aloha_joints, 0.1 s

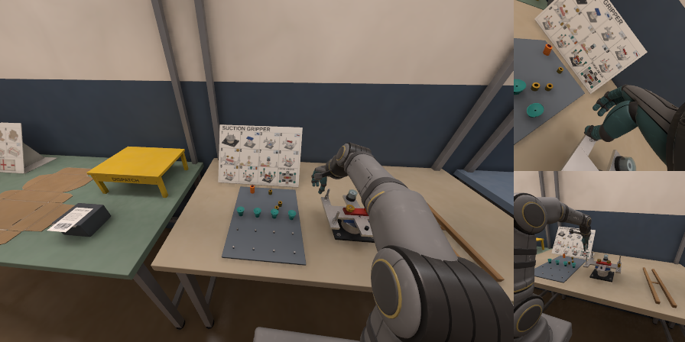R joints 7 6 2 91 13 48 -22, 533 -5 154, 0 0 -100, 98 19 0, 28, tips 12 19 105, 20 60 105, 5 60 106. Torso joints 400. Base. Camera 27 168 562, 82 9 -57, 11 -99 0
[0.129, 0.108, 0.030, 1.593, 0.230, 0.830, -0.391, 0.35, 0.012, 0.019, 0.105, 0.020, 0.060, 0.105, 0.005, 0.060, 0.106, 0.400, 0.000, 0.000, 0.000]

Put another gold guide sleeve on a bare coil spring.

[0.013, 0.212, 0.083, 1.545, 0.130, 0.753, -0.245, 0.35, 0.012, 0.020, 0.105, 0.020, 0.060, 0.105, 0.005, 0.060, 0.106, 0.400, 0.000, 0.000, 0.000]
